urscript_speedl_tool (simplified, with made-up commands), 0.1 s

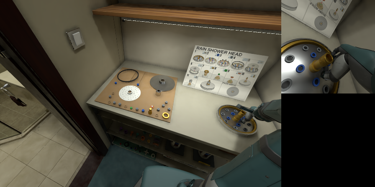R 606 565 340, 2 100 2, 78 -2 62, 11, tips 18 28 107, 19 65 108, 6 44 66. Base. Camera 581, 0 71 70, 100 0 0

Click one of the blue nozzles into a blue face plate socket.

speedl(in_tool([0.000, 0.000, -0.019, 0.00, 0.00, 0.00]), a=5)
rq_move(227)
set_thumb([0.000, 0.000, 0.000])
set_index([0.000, 0.000, 0.000])
set_middle([0.000, -0.002, 0.015])
set_base([0.000, 0.000, 0.00])
